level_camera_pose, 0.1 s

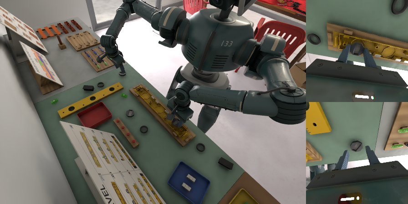R -173 658 795, 17 97 17, -71 0 71, 51. L 140 648 416, 0 100 0, -63 0 77, 41. Base. Camera 707, 4 77 63, 100 -5 0
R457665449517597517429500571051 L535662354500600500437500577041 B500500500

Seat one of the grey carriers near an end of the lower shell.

R457664449517597517429500570051 L535663354500600500437500578032
